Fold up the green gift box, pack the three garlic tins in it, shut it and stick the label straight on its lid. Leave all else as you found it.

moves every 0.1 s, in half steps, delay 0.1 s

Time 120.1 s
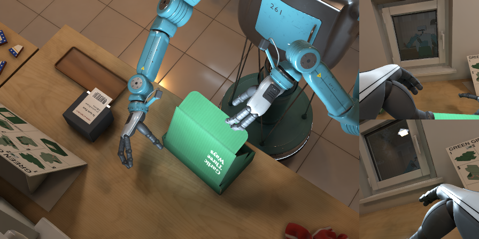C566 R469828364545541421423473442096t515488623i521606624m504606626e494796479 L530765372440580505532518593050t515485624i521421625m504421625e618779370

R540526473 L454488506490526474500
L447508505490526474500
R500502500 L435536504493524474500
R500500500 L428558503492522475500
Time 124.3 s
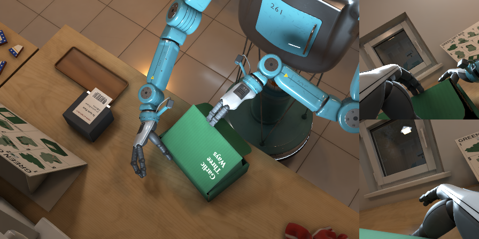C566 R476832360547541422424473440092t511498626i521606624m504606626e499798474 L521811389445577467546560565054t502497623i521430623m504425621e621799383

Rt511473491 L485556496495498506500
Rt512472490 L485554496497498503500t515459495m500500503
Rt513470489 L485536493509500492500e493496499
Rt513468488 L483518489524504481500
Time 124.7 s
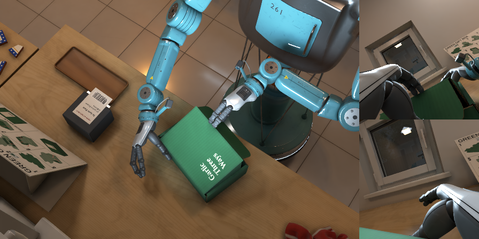C566 R476832361547541422424472441093t511498625i521606624m504606626e499798474 L523818391441570460540568561054t500496623i521430623m504425621e624803387

Rt514467487 L485504487530508473500
Rt515466486 L486504489531508471500
Rt516465485 L489510491530508473500
Rt517465484 L489518494529508477500
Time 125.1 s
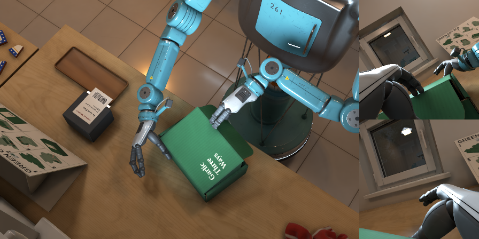C566 R476832361546541421424472441095t511496625i521606624m504606626e499798474 L524818391452584474552551568054t500498623i521431623m504427621e623800384

Rt517465483 L489528494522506482500
Rt517465483 L489532494516502487500e494494495
Rt517468482 L491532492511502493500e497498497
Rt518468482 L490530490e500502500
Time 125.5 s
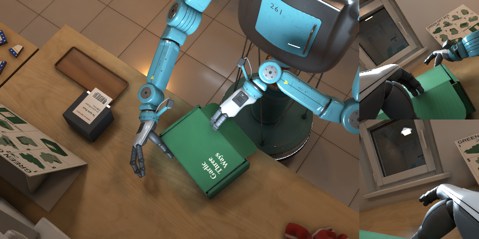C566 R476832360545542421424471441096t513490623i521606624m504606626e500799474 L525823393463592489561533572054t503499623i521432624m504428621e623798382

L489526488e500504503
Rt519468482 L487520484t512455494
Rt518468482
Rt519468482
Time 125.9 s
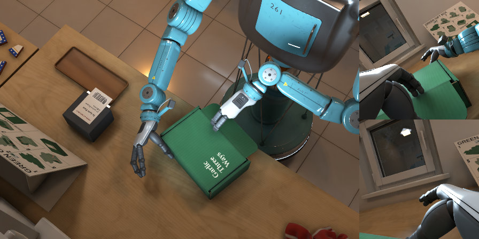C566 R476832360544542420424471443096t513490623i521606624m504606626e500799475 L526826394464593491562531572054t505500623i521433623m504429621e624798382

hold
Rt519469483
hold
R520504498t519470483 L487512487504502498500
R515502497501498496500t520470484 L488502490505506497500
R510502498501500498500 L489492491505510497500
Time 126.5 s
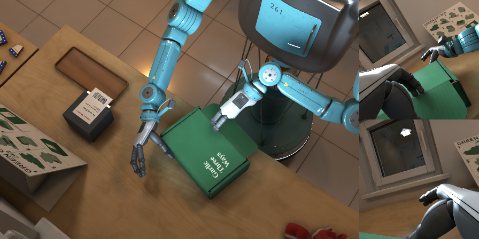C566 R476833360543542420423470443096t515489623i521606624m504606626e500800475 L526826394465593492564530571054t506499623i521432624m504428621e624798381

R507500501 L489482494505514497500
R509498502500498497500t518471484 L489474494504514498500
Rt518472484 L490472497504514498500t507464495i500498501m500499502
Rt516474485 L490478497503510500500t506472497i500493502m500497502
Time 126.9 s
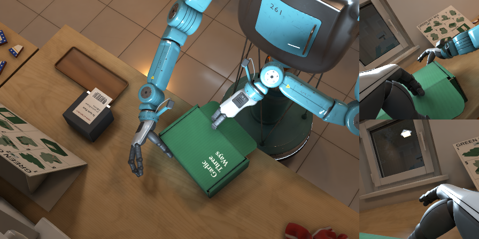C566 R474833361542543420424468443096t518484622i521606624m504606626e500800475 L526822395467594499571525566048t512494625i520438622m504424623e624794378

Rt514476486 L489488494500506500500t504478498i501490502m500496502
Rt512478487 Lt503481499i501491502m500495502
Rt509480488 Lt502484499i500493501m500494502
Rt508482490 L492502491t502485499i500495500
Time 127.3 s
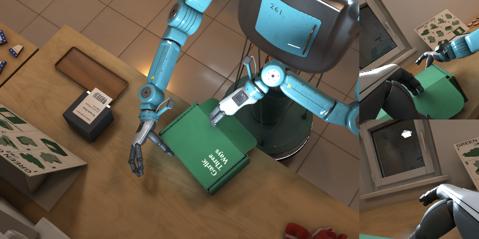C566 R475833361542542420424468443096t516481620i521606624m504606626e500800475 L526820395468595500573525564054t513495625i521427625m504425623e624793378

Rt507483491 Lt502483499i500498500
Rt507485492 L497502495t502487500i500496501m500492503
Rt508486493 L500504497t502495500i500491501m500489502
Rt508487493 L503504500t502500500i500487500m500487502
